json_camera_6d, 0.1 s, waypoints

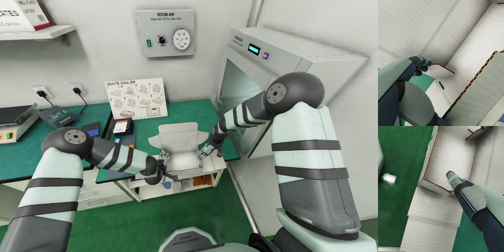R 131 169 664, 45 74 49, -80 10 59, 25, tips 47 87 63, 22 121 81, 4 129 86, -15 122 82. L -128 226 695, 0 61 79, 0 79 -61, 81, tips 13 31 88, 18 -110 90, 3 -110 91, -10 -111 88. Base. Camera 1492, 0 -70 -71
{"right": {"position": [0.131, 0.169, 0.664], "rotation": [-0.390, 0.661, -0.641, -0.801, 0.100, 0.590], "gripper": 0.025, "thumb": [0.047, 0.087, 0.063], "index": [0.022, 0.121, 0.081], "middle": [0.004, 0.129, 0.086], "ring": [-0.015, 0.122, 0.082]}, "left": {"position": [-0.128, 0.226, 0.695], "rotation": [1.000, -0.004, 0.003, 0.005, 0.789, -0.614], "gripper": 0.081, "thumb": [0.013, 0.031, 0.088], "index": [0.018, -0.110, 0.090], "middle": [0.003, -0.110, 0.091], "ring": [-0.010, -0.111, 0.088]}, "base": [0.000, 0.000, 0.000]}

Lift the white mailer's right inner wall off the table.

{"right": {"position": [0.163, 0.183, 0.659], "rotation": [-0.444, 0.641, -0.626, -0.817, -0.003, 0.576], "gripper": 0.025, "thumb": [0.046, 0.087, 0.063], "index": [0.023, 0.121, 0.081], "middle": [0.004, 0.128, 0.085], "ring": [-0.015, 0.122, 0.082]}, "left": {"position": [-0.129, 0.228, 0.698], "rotation": [1.000, -0.007, 0.002, 0.007, 0.777, -0.629], "gripper": 0.081, "thumb": [0.013, 0.031, 0.089], "index": [0.017, -0.106, 0.093], "middle": [0.004, -0.111, 0.091], "ring": [-0.010, -0.111, 0.087]}, "base": [0.000, 0.000, 0.000]}
